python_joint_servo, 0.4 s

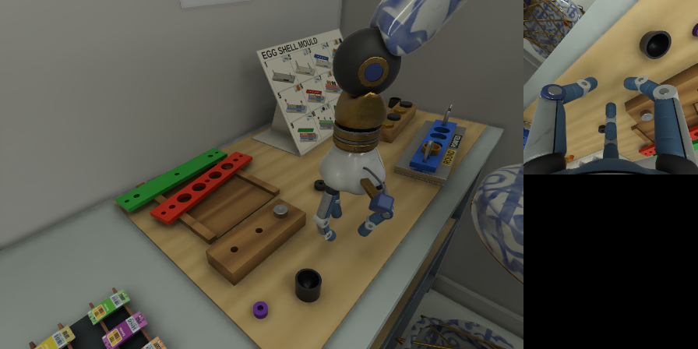R joints -49 28 -6 113 4 39 19, 363 292 88, 0 -1 -100, 93 37 0, 45, tips 0 -31 146, 26 15 146, -26 16 147. Torso joints 550. Base. Camera 201 628 425, 60 -58 -55, -72 -70 -5
arm.servo_j([-0.860, 0.497, -0.107, 1.972, 0.066, 0.682, 0.335])
arm.gripper.move(0.045)
arm.move_thumb(0.000, -0.031, 0.146)
arm.move_index(0.026, 0.015, 0.146)
arm.move_middle(-0.026, 0.016, 0.147)
torso.move(0.550)
base.move(0.000, 0.000, 0.000)

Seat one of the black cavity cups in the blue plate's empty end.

arm.servo_j([-0.928, 0.635, -0.052, 1.744, 0.038, 0.760, 0.330])
arm.move_thumb(0.000, -0.031, 0.147)
arm.move_middle(-0.026, 0.015, 0.147)
